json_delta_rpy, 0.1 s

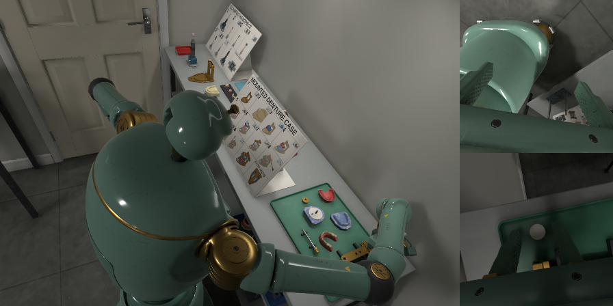R 577 -459 886, -9 -40 -91, -98 21 0, 42. L 113 339 650, -8 -26 -96, 96 24 -15, 110. Base. Camera -121 -400 1744, 47 50 -72, 80 -59 11

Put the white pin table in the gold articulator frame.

{"right": {"position": {"x": -0.6, "y": -0.5, "z": -4.7}}}
